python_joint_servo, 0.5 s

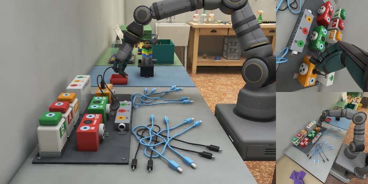R joints 53 24 48 90 -8 46 -72, 544 -109 163, 16 -44 -88, 58 76 -28, 7, tips 12 30 104, 18 51 105, 3 48 105. Torso joints 519. Base. Camera 476 863 415, 0 -94 -33, -100 0 0
arm.servo_j([0.932, 0.424, 0.835, 1.576, -0.139, 0.798, -1.252])
arm.gripper.move(0.007)
arm.move_thumb(0.012, 0.030, 0.104)
arm.move_index(0.018, 0.051, 0.105)
arm.move_middle(0.003, 0.048, 0.105)
torso.move(0.519)
base.move(0.000, 0.000, 0.000)

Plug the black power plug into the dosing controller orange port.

arm.servo_j([0.257, 0.599, 0.263, 1.275, -0.816, 0.500, -0.446])
arm.gripper.move(0.000)
arm.move_thumb(0.014, 0.045, 0.098)
arm.move_index(0.017, 0.040, 0.102)
arm.move_middle(0.003, 0.045, 0.104)
